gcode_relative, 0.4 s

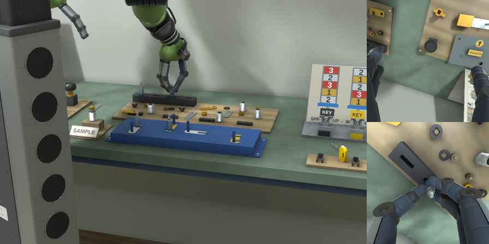R 463 51 52, -4 1 -100, -97 23 4, 1, tips 0 -9 146, 12 9 147, -12 8 147. L 244 297 215, 8 -12 -99, -57 81 -15, 126, tips 0 75 145, 12 -74 147, -12 -74 147. Base. Camera -737 -1037 552, 70 62 -35, 65 -76 -1

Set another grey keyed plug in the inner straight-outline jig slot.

T1 G91 G1 X-8.0 Y-13.0 Z32.1 A0.0 B0.0 C0.0 S0.0
